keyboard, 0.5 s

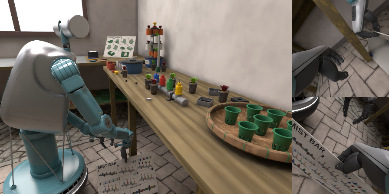R -137 831 979, 15 92 -35, -36 38 85, 0, tips 14 39 123, 23 51 125, 3 51 125. L -280 796 1107, 15 98 9, -85 17 -50, 33, tips 15 -23 124, 24 -71 126, 6 -71 126. Base. Camera 1078, 0 34 94, 100 -1 0

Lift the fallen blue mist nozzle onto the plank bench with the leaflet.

R> d3 r4 s7 i1 j1 thumb 0 0 1 index 0 2 1 middle -1 -3 -2
